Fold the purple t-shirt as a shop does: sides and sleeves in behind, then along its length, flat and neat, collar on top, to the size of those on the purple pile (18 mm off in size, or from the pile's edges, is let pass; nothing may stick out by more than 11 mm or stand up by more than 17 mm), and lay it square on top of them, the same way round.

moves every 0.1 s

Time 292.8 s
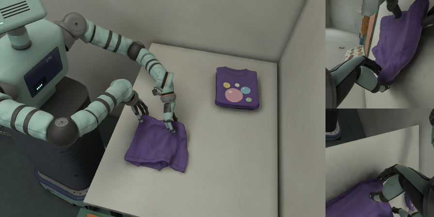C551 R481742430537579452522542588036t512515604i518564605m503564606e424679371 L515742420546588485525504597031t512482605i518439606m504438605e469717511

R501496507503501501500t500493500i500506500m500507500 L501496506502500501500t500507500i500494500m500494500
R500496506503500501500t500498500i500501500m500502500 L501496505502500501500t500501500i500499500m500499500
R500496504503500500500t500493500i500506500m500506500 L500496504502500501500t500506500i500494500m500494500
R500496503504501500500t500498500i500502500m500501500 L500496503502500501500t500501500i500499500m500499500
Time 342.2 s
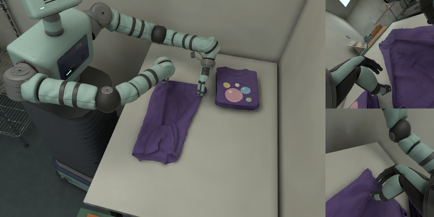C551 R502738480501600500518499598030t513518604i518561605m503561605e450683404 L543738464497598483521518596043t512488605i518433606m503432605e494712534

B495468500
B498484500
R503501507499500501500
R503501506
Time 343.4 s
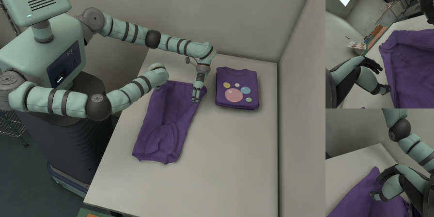C551 R498738473500600500518500598030t513518604i518561605m503561605e445683398 L539738458497598482519518597043t512488605i518433606m503433605e488712527

R494496491501501500500 L500495505500491500500t500499500
R494496491t500499500 L501496505500490499500
R495496491501501499500 L501497505499490500500
R495496490i500501500m500501500 L502497507499489500500
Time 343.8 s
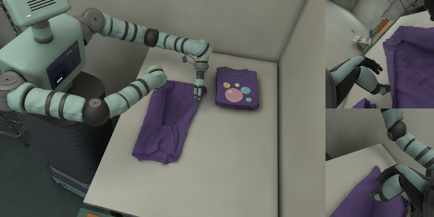C551 R496737470500600501519499598030t513518604i518561605m503561605e445683392 L540737459499598482507518598042t512488605i518433606m503433605e487713532

R494496489501501500500 L502497507500488500500
R493496488 L502497506500488500500
R493495487501501500500 L502497506499487500500
R493495487501501500500t500499500 L502497507499487499500
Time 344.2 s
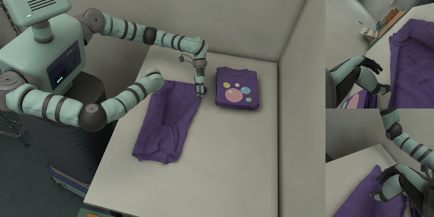C551 R494736464501600503521497598031t513518604i518562605m503562605e443682386 L542737463503598481486519597042t512488605i518434606m503433605e484715538

R493495487501501500500 L502497507499486500500
R493495487501501500500 L503497507500485500500m500501500
R493495486501501500500 L503498507500485500500
R493495485501501500500i500501500m500501500 L502498507499485500500
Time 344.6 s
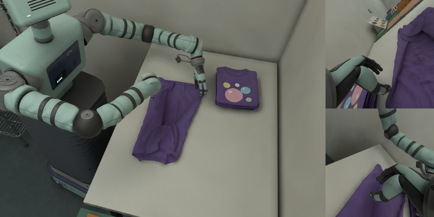C551 R492735459501600504522496597032t512517604i518562605m503562605e441681379 L544736466507598482468519593041t512488605i518434606m503434605e481715543

R492495486502501500500 L502497506499485499500
R492495486502501500500t500499500 L502498506500485499500i500501500
R493496486501501500500 L502498506500485500500
R493496486501501500500 L502499506500484500500t500499500
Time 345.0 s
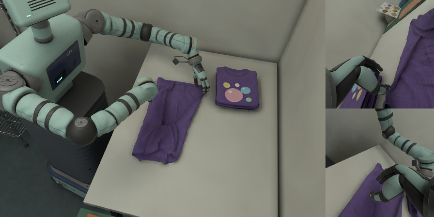C551 R489733452502600506524493597033t512516604i518563605m503563605e437681372 L545736469511598483445520581041t512488605i518434606m503434605e479716547

R493495487501501500500 L502499506500484500500
R493495487501501499500 L503498506500484500500i500501500m500501500
R493496488501501499500 L502499505500484501500
R494496488501501500500t500499500i500501500m500501500 L502500505501483502500e499506494
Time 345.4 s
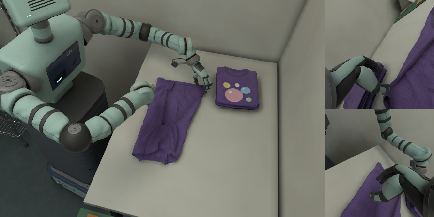C551 R487732447503600508526492596034t512516604i518563605m503563605e434680366 L547736472514598486427520565039t513487605i518435606m503435605e478717548

R494496489 L502501505501483501500t500499500
R494496490501501500500 L502502504501484501500i500501500
R494496491 L502503504501485501500
R495496491500501500500 L502503504501485501500
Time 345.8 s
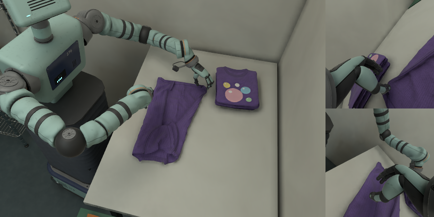C551 R485731443503600509527490596035t512516604i518563605m503563605e431680362 L548738474515598490414518548038t513486605i518435606m503435605e478720545

R496497492500501500500 L501503504501485501500
R496497493501501500500 L501503504501486501500t500499500m500501500
L501504503501486501500
L501504503501487501500
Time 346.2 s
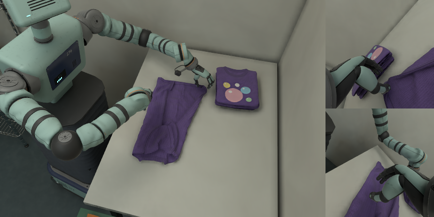C551 R484730440503599510528490595035t512515604i518563605m503563605e429680360 L550740476514599495404515525037t513486605i518436606m503436605e478722541

L501504502501488501500
L501503502501488501500
L501503502500489501500
L500503502500489501500
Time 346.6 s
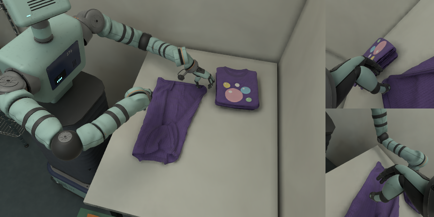C551 R484730440503599510528490595035t512515604i518563605m503563605e429680360 L551743478513599498401513508037t513486605i518436606m503436605e478724537

L500503502501490501500
L500502502501492500500
L499500501501495500500
hold
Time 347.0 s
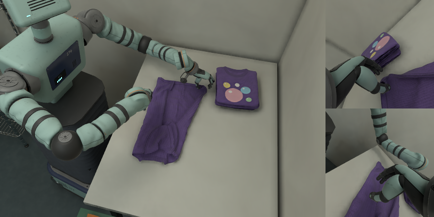C551 R484730440503599510528490595035t512515604i518563605m503563605e429680360 L551745478512599500401512496037t513486605i518436606m503436605e478726534

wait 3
L499498499
hold
L499498499
hold
hold
L499500499t500499500i500502500
